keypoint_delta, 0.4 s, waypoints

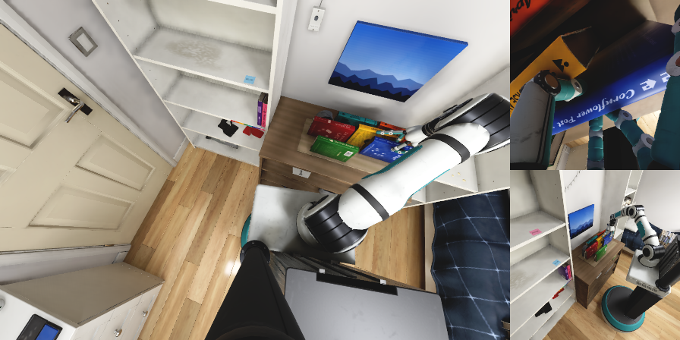R 713 763 421, -13 99 4, -34 0 -94, 26, tips 0 -28 146, 109 -35 132, 9 15 146, -9 15 146, -109 -36 133. Base. Camera 905, 0 93 36, 100 0 0

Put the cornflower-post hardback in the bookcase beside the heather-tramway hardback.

R500461499495500489506501517t500529483i491503507m488478484r512480485l510503508 B500500500
